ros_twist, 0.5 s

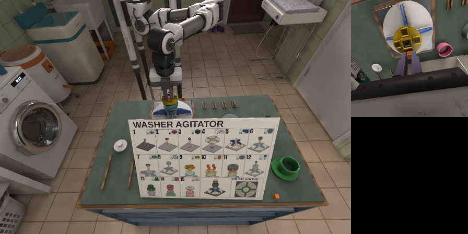R 687 129 183, 0 0 -100, 0 100 0, 11. Base. Camera 1147 185 627, -62 -5 -78, 0 100 -7

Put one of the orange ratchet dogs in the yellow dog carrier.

twist: {linear: {x: -0.001, y: 0.000, z: -0.019}, angular: {x: 0.00, y: 0.00, z: 0.00}}
gripper: {position: 0.000}
cmd_vel: {linear: {x: 0.000, y: 0.000}, angular: {z: 0.000}}
